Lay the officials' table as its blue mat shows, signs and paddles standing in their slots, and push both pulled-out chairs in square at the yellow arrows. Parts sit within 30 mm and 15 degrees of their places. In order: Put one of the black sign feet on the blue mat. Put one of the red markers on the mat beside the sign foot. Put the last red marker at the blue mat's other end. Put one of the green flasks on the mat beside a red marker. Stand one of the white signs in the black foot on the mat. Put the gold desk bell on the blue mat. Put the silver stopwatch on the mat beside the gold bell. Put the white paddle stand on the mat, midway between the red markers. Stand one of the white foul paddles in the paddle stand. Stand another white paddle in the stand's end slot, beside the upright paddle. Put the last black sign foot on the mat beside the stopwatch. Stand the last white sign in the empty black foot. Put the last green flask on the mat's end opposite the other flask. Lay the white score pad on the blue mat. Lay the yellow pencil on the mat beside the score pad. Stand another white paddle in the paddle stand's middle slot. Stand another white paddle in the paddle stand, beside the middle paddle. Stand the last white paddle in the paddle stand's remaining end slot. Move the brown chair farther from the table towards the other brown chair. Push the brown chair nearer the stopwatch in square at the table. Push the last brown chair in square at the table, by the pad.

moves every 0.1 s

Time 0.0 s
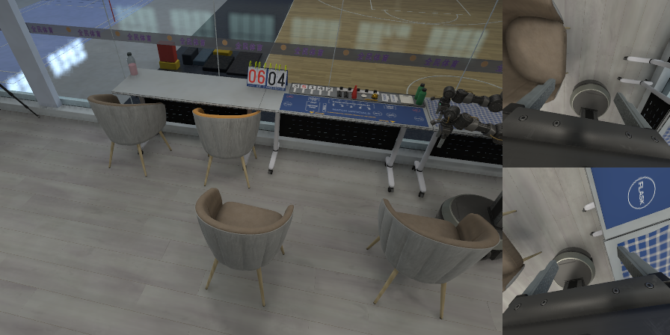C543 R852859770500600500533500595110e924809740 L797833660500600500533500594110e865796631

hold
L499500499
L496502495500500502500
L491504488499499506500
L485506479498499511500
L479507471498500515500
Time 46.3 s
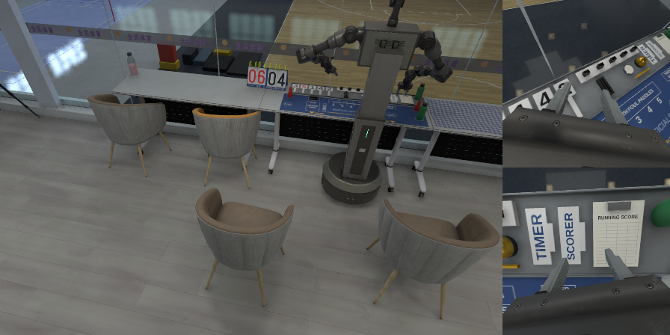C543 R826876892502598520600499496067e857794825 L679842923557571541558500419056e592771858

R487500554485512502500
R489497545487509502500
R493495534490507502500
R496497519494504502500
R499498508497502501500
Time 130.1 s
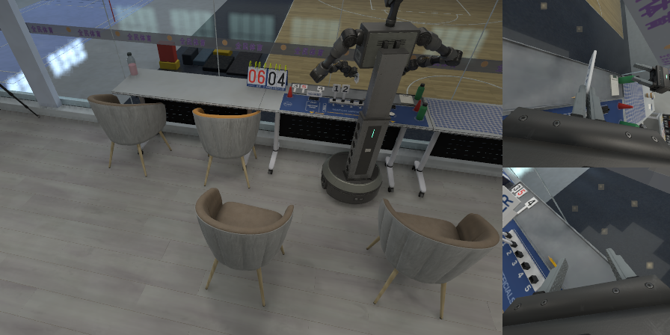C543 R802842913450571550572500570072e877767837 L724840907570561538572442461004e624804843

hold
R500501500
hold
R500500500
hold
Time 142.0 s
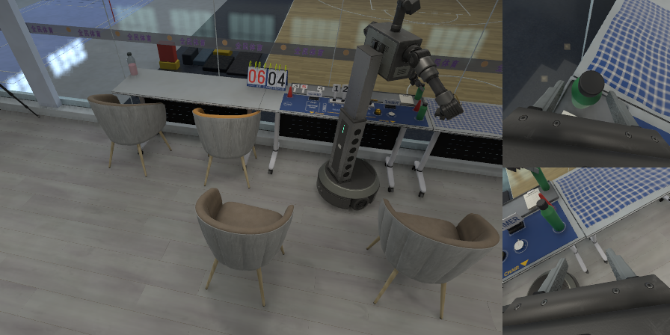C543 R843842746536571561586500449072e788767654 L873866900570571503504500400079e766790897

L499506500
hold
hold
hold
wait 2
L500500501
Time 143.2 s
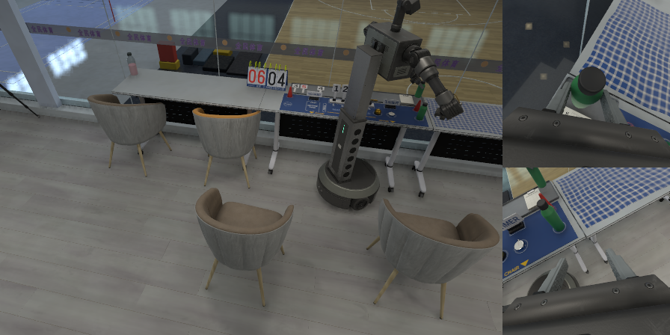C543 R843842746536571561586500449072e788767654 L868857894569572502505498400054e760791902

L469468467498500500500
L466470470
L465470473
L463468477501501499500
L463467480502501498500
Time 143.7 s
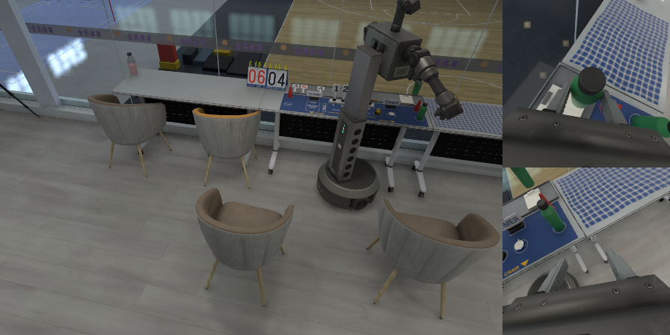C543 R843842746536571561586500449072e788767654 L851842881569572502504499400054e745794910

L469472485502500498500
L478480490501500498500
L488489494
L496495497500500499500
L499498499
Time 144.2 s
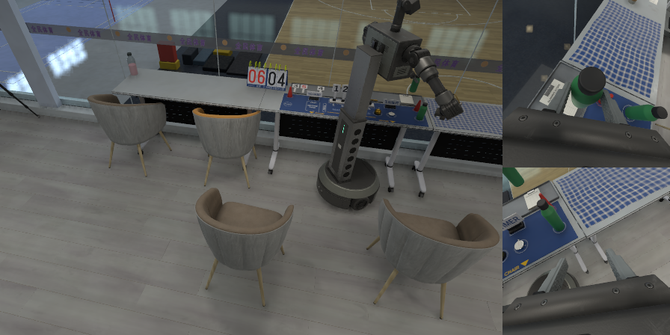C543 R843842746536571561586500449072e788767654 L843835878570571503504500400054e737794913

hold
hold
hold
hold
hold
B500500503
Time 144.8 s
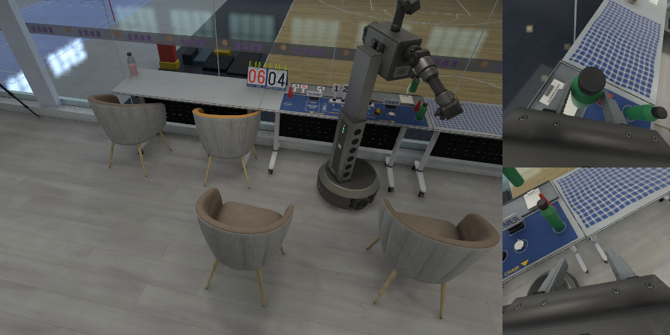C543 R843842746536571561586500449072e788767654 L843835878570571503504500400054e737794913

B500500509
B500500517
B500500525
L499499501 B500500532
R500500501 B500500538
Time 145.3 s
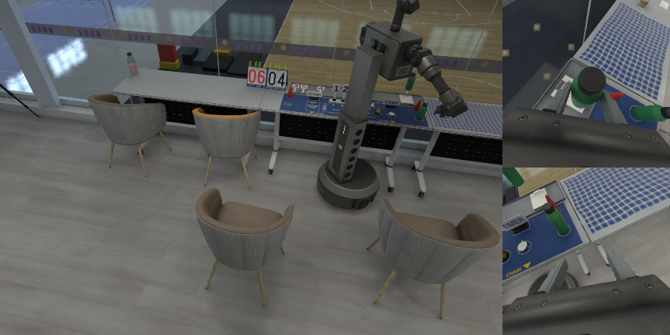C543 R846842756531571563590500456072e797767659 L835835887570571509512500401054e729794914

R500500501 L499499501 B500500544
B499500550
B499500556
R499499501 B500500561
B500500567
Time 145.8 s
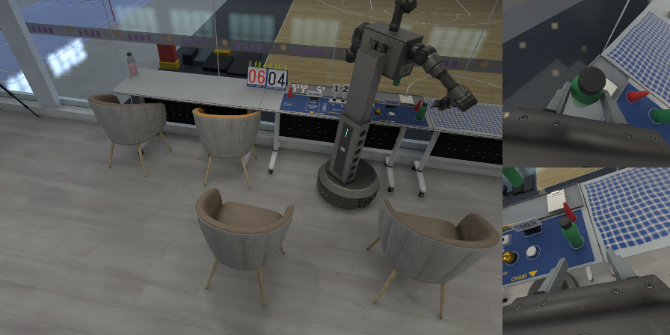C543 R849842782518571568597500475072e820767676 L813835908567571523532500405054e704794913

L499499501 B500500570
B499500575
B499500578
B499500581
B500500583
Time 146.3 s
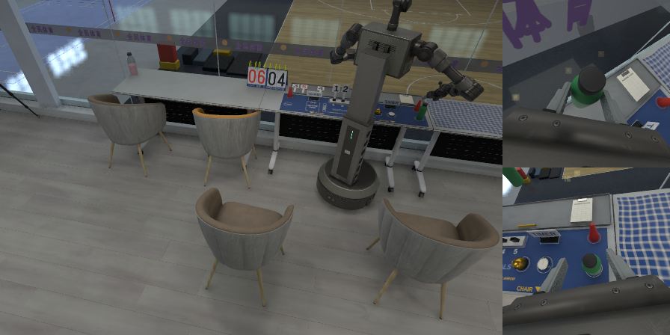C543 R846842815500571571600500500072e846767707 L779835928559571538554500416054e670794905

R500500500 L499499500 B500500586
B500500588
B500500589
B499500588
B499500588
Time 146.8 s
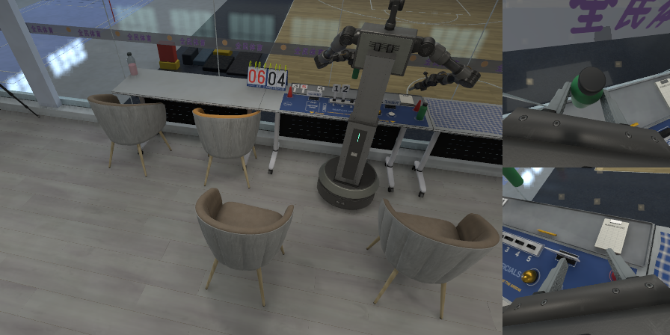C543 R831842854478571567595500531072e864768751 L732835940544571555578500437054e635794884

B499500587
B500500585
B500500583
B500500580
B499500577
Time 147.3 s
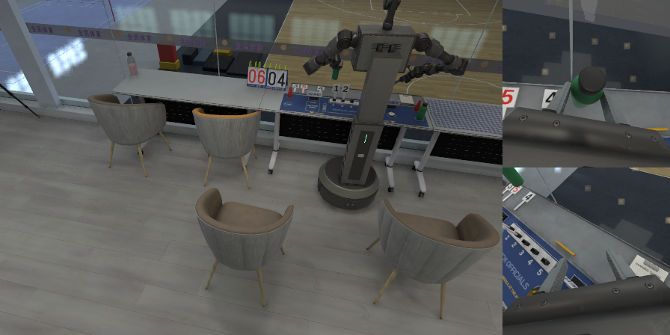C543 R805842885459571557581500558072e868768797 L684835937525571566593500464054e610794854

B499500572
B500500568
L501498499 B500500564
B500500559
B500500552
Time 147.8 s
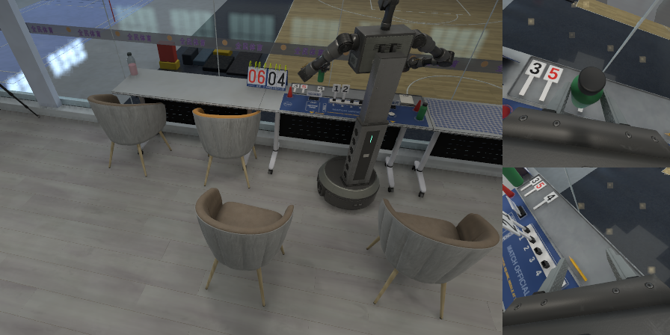C543 R776842904445571545563500578072e861768833 L646835923507571570599500489054e597794826

L501499500 B500500547
R501499499 B499500540
B499500534
B500500527
R501500499 B500500521
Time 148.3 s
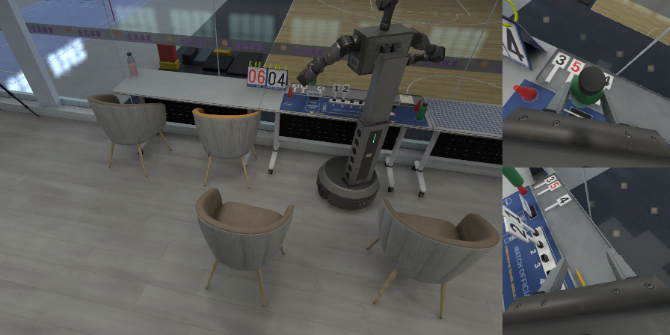C543 R761842910440571537553500585072e853767853 L629835912498571571600500502054e592794808

L501499500 B500500514
L502499501
R501500499
L501498500
hold
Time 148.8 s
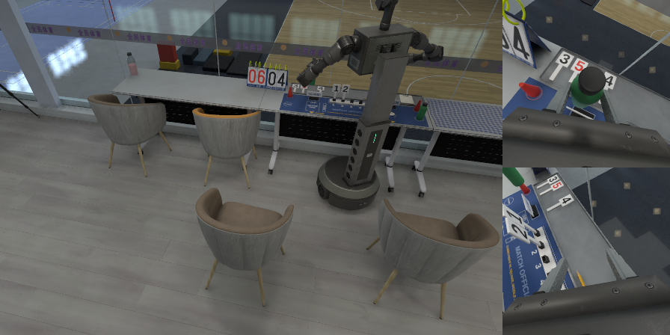C543 R759842910439571536551500586072e851767856 L628835911497571570600500504054e592794805

hold
hold
L490504493497501500500
L480510485492503500500
L466517477488505500500
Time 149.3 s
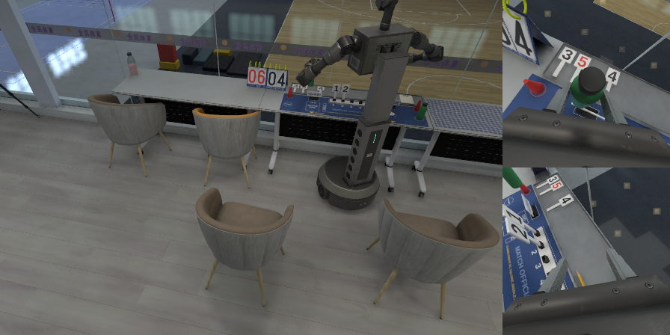C543 R759842911439571536551500586072e851767856 L624837909498574567600500502054e590793805

L458520472486506500500
L452522470488506500500
L451522469491506500500
L452522470496506500500
L452520470499506501500
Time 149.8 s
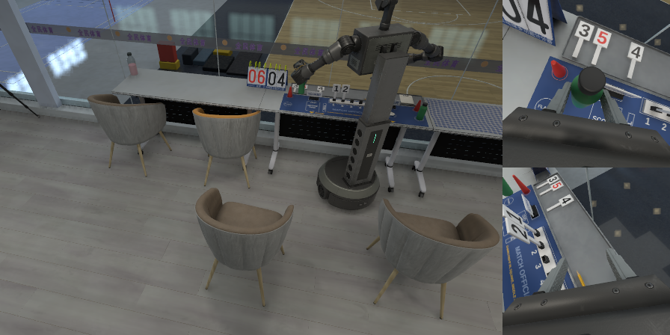C543 R759842911440571536551500586072e851767856 L602848895505584554600500492054e580785797

L453520471503506500500
L453519473506506499500e486485467
L453520473511506498500e489488466
L455519475514506498500
L463523479513505499500
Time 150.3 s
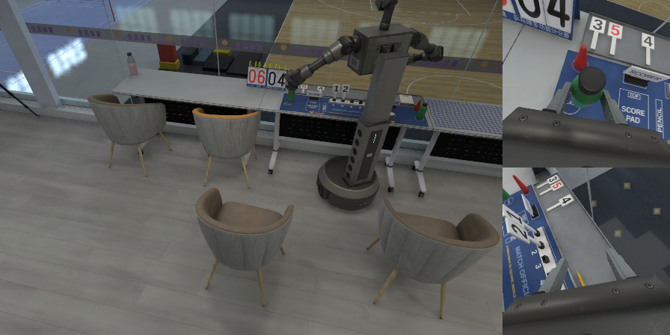C543 R759842910440571536551500586072e851767856 L578859881514575565598499480054e575779781

L474525485510503500500
L487523492
L496518497501500500523
L501509501
L501505500
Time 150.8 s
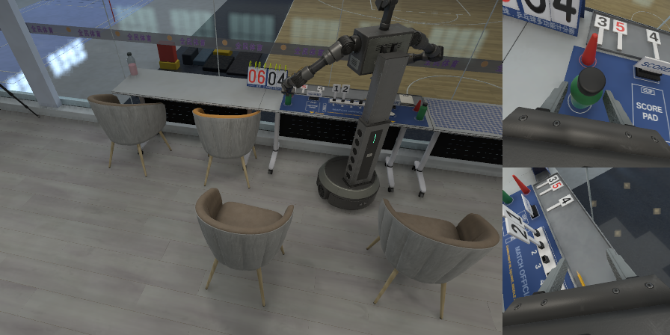C543 R759842911440571536551500586072e851767856 L573867879515571569598500478073e577783780

L500502499500500500500
hold
hold
hold
hold
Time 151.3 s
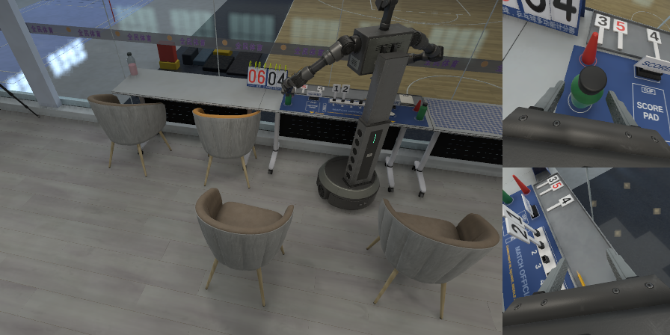C543 R759842910440571536551500586072e851767856 L573868878515571569598500478077e578783781

hold
hold
R511507505498503498500 L498490491
R524515510495507496497 L497479481
R538523516492511494500 L499465474500501500500
R547527518490514492500 L508456475500502500500
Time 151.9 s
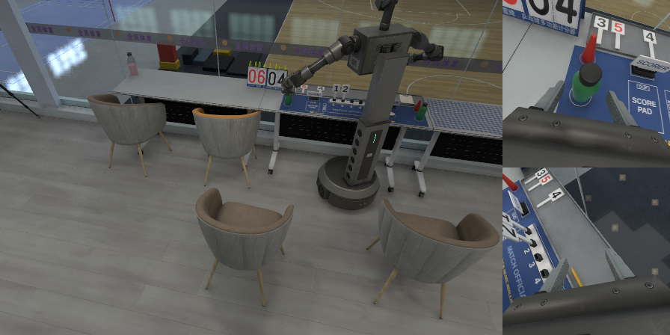C543 R765846913444574536556502583069e852766856 L572863874515571569598500478077e574777773

R552528518489516491500 L522452485500504500500
R553526516489516492500 L536454495500506500500
R553523513489517493500 L549467500500507500500
R552521510489517493500 L556479499500508500500
R552520507489517493500 L561491495500509499500
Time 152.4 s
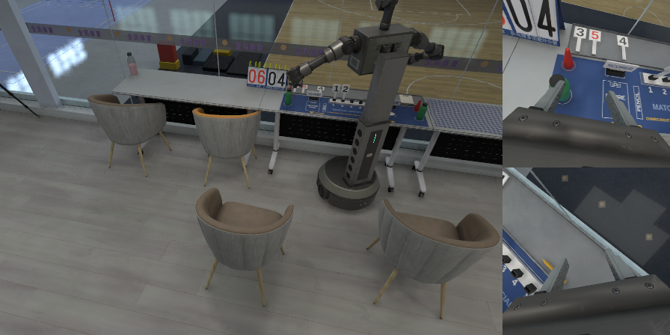C543 R790858921463587534577507564069e852765858 L587843868520571567596501471077e569767765

R551517504489517493500 L561496493500509499500
R550515502490518493500 L552500492500508499500
R548513500490518494500 L539500494501506500500
R546512497490518495500 L522500496
R545510494490518495500 L510500498
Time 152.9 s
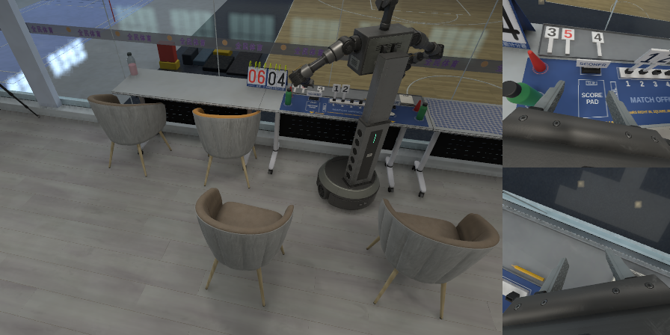C543 R817867922483595525594508534069e851764859 L613841865529571565591501459077e572772764

R544509492490518495500 L503500499
R543508491490519496500
R541507489490519496500
R539506487490519496500
R537504484491518497500
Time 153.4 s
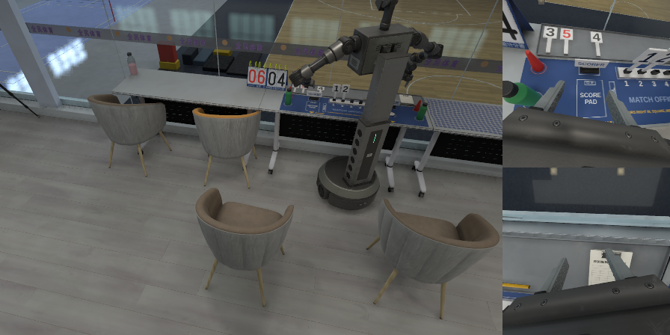C543 R835870917494599513600505505069e851764861 L613841865529571565591500459077e572772764

R534503483491518497500
R528501484492515498500
R520501489494512498500
R512501493497507499500
R506501497
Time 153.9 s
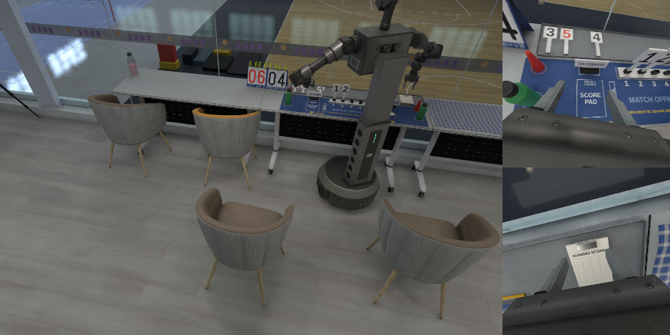C543 R849872910500600501598501479069e850764861 L613841865529571565591500459077e572772764

hold
hold
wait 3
R499499501
hold
hold
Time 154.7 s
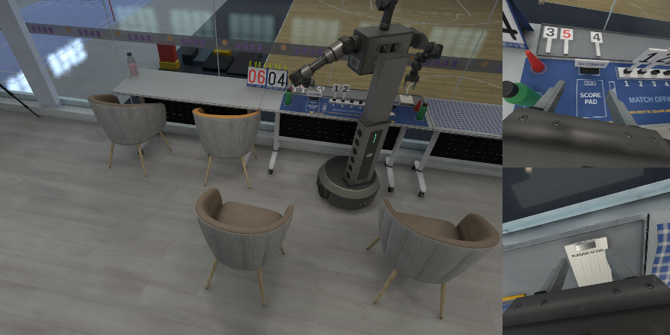C543 R850871910500600501598500479069e850764861 L613841865529571565591500459077e572772764

hold
R498509500499501500500
R497520501
R497532501499500499500
R499536501
R500534500
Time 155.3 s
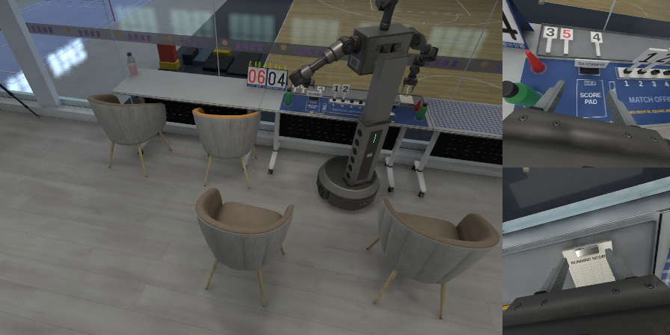C543 R849882911500600499598500478069e843772865 L613841865529571565591500459077e572772764

R500527500
R500515499
hold
R501502499500500500467
hold
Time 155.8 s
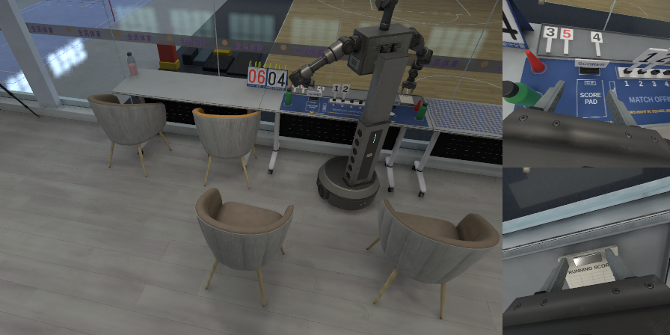C543 R849889911500600500598500478066e838777867 L613841865529571565591500459077e572772764

hold
hold
hold
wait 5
R499500500
R499490500
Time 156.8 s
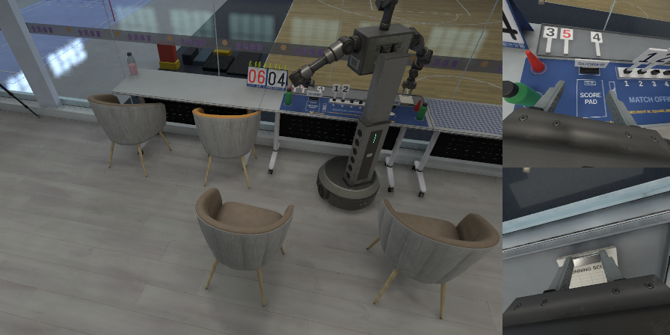C543 R849889911500600500598500478049e838777867 L613841865529571565591500459077e572772764

R500477500501500499500
R505462499504500497500e536467481
R506453498507501495500
R497451492509500495500
R484453487510500497500
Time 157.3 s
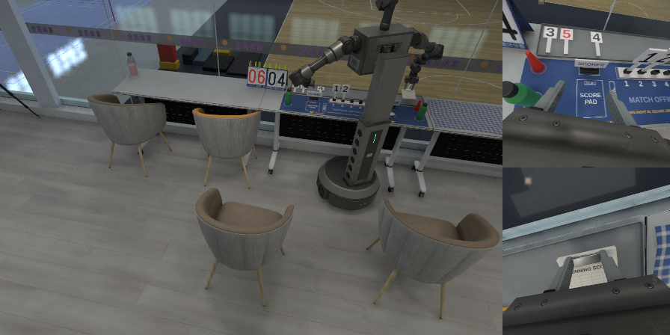C543 R850872910506599508597496477049e853762858 L613841865529571565591500459077e572772764

R473460480508499500500
R470465478505499502500
R473474480503499503500
R480482486
R489491492500500502500
